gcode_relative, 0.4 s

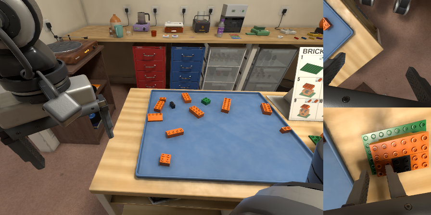R 55 -700 845, -1 1 -100, -66 -75 0, 30. L 342 -9 997, 0 0 -100, 0 100 0, 110. Base. Camera 112 -47 1224, 65 -43 -62, -55 -84 0

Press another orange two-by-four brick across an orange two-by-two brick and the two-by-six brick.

T1 G91 G1 X51.8 Y36.4 Z16.9 A-0.1 B0.0 C-1.2 S43.4
